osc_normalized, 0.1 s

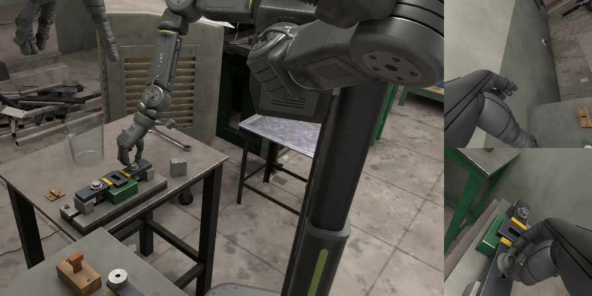R 453 -41 885, 0 2 -100, 61 80 2, 11, tips 11 25 105, 21 50 106, 5 47 105, -8 34 49, -18 34 44. L 333 424 1380, 0 0 -100, -100 0 0, 81, tips 13 10 103, 18 -89 104, 3 -90 105, -11 -90 102, -24 -88 86. Base. Camera 83 873 1548, 10 -85 -52, -98 -17 8

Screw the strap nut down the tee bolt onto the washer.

[-0.002, -0.004, 0.001, 0.004, 0.006, -0.317, 1.00, 0.000, 0.000, 0.000, 0.000, 0.000, 0.000, 0.000, 0.000, 0.000, 0.000, 0.000, 0.000, 0.000, 0.000, 0.000, 0.000, 0.000, 0.000, 0.000, 0.000, 0.000, -1.00, 0.000, 0.000, 0.000, 0.000, 0.000, 0.000, 0.000, 0.000, 0.000, 0.000, 0.000, 0.000, 0.000, 0.000, 0.000, 0.000, 0.000, 0.000]
